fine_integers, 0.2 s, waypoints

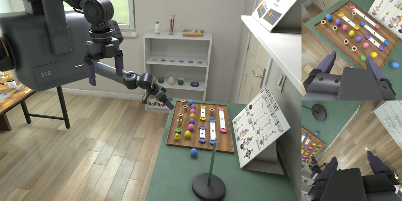R 316 55 522, 0 0 -100, 0 -100 0, 94. L 138 532 168, 23 60 -77, 93 -36 0, 94. Base. Camera 949 -291 816, -67 57 -48, 65 76 -1
31566,5502,52221,-31400,-7,0,9400,13786,53152,16805,-21723,-14978,-7928,9400,0,0,0

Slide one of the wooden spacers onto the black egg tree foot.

31565,5535,52229,-31418,-6,0,9400,13792,53163,16825,-21737,-14976,-7949,9400,-4996,3733,-1100
